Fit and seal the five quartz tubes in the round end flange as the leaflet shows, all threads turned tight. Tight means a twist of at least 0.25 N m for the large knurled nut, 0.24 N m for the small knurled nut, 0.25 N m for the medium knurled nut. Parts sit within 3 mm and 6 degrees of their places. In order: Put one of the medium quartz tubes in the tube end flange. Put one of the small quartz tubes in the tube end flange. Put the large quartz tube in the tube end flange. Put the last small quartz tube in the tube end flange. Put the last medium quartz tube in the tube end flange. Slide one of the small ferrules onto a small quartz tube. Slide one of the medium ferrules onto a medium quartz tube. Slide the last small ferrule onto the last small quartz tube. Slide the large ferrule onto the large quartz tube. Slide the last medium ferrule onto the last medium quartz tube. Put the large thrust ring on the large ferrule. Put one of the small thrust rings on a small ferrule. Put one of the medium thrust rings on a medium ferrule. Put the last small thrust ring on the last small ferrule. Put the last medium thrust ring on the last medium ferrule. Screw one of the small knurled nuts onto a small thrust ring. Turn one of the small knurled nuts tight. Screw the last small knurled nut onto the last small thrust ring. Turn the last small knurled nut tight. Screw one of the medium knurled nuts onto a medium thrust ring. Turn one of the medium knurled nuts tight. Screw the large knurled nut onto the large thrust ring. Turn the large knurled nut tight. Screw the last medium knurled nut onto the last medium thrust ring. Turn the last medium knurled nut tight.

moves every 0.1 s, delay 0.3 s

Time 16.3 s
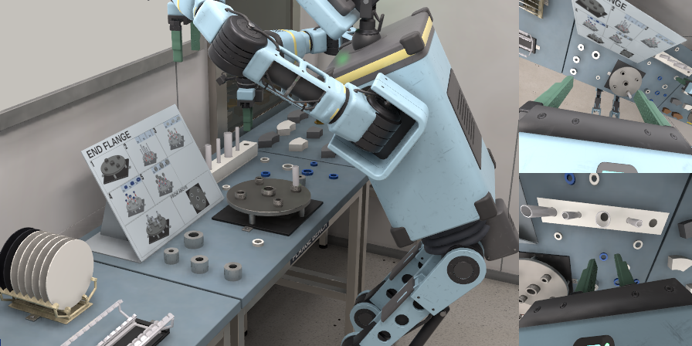C522 R491691819500600500514500599032e561630850 L458609707500600501526499597110e490590647

R492503515501499500500
R497502505
hold
hold
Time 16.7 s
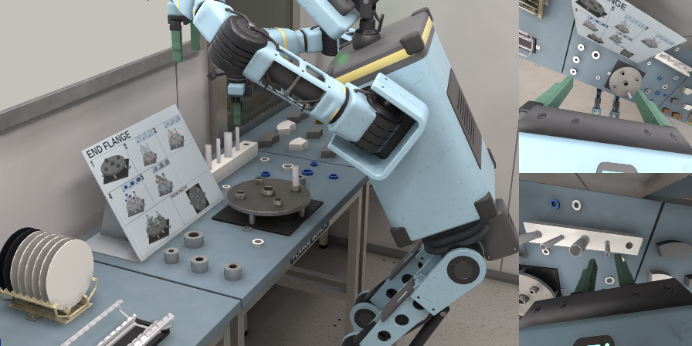C522 R484693834500600500512500599032e560630849 L458609707500600501526499597110e490590647

hold
hold
R499506500
R499512500
R500518500
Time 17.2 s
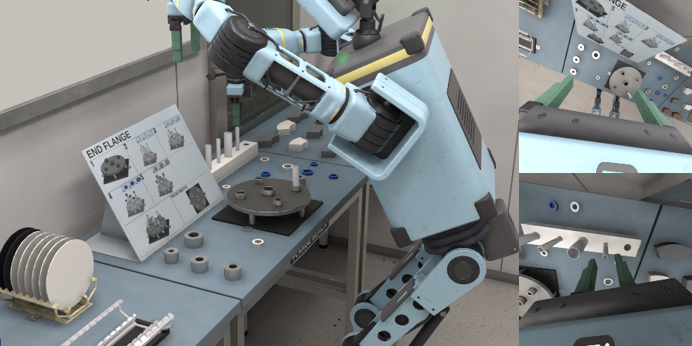C522 R484693835500600500512500599032e559630849 L458609707500600501526499597110e490590647

R500520500
R500519500
R500514500
R500508500
